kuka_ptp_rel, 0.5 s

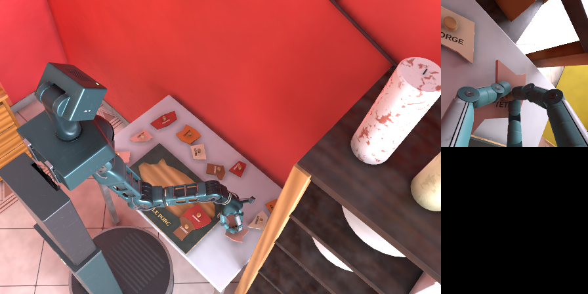R joints 40 12 86 -1 -60 115, 382 -373 72, -19 -62 -76, -94 -11 32, 7, tips 0 -15 152, 4 2 148, -14 8 152. Torso joints 765. Base. Camera -202 -645 1736, 42 30 -86, 68 -73 8

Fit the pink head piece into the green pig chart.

PTP_REL {A1 -14.02, A2 -8.03, A3 11.59, A4 -1.38, A5 -3.46, A6 2.25}
GRIP(0.0)
SET_index({index_x 1.9, index_y 1.1, index_z 2.1})
SET_middle({middle_x -2.0, middle_y 0.0, middle_z 0.2})
